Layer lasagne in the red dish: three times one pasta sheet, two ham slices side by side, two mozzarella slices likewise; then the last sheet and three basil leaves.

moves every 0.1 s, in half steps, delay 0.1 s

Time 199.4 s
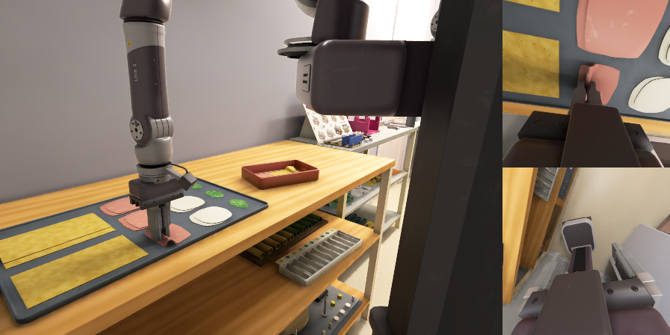C517 R612530434500600501600500495094e614406414 L453585392500600500568500574008e462459389

hold
L504502501
hold
hold
L509474508
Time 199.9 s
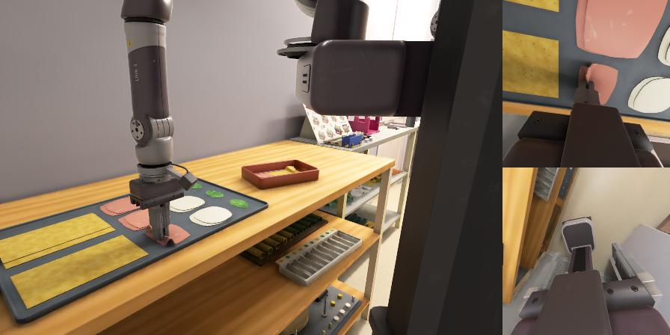C517 R611530434500600501600500495094e614406414 L453585392500600500568500574003e462459389

L517444517
L529426534
L543424548501502499500
L556440563501506499500
L566462574500510500500
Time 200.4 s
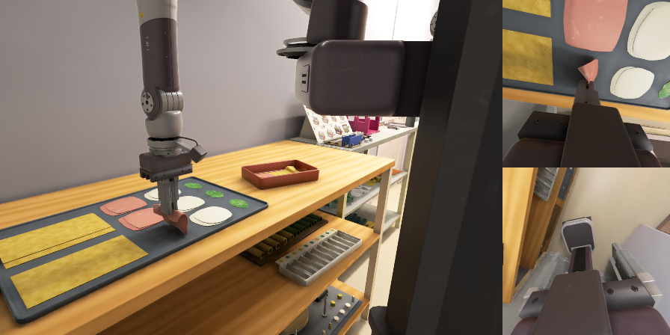C517 R612530434500600501600500495094e614406414 L461568403500600500569500572003e470442399

L570480578500510500500
L572490579501510499500
L573494580501510499500
L570494581500508500500
Re500498500 L570494578500508500500e545494585
